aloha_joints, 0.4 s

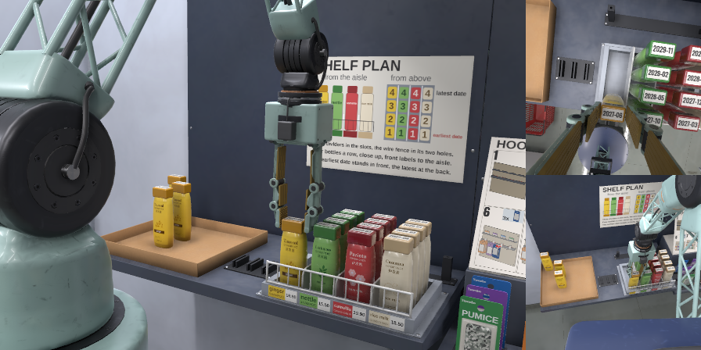R joints 1 29 124 0 27 -1, 638 -15 168, 0 0 -100, 0 -100 0, 55. Torso joints 160. Base. Camera -309 -500 453, 84 51 -18, 52 -86 2
[0.026, 0.508, 2.162, 0.004, 0.475, -0.026, 0.31, 0.160, 0.000, 0.000, 0.000]

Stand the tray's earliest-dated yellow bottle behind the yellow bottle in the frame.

[-0.036, 0.477, 2.113, 0.004, 0.554, 0.037, 0.31, 0.160, 0.000, 0.000, 0.000]
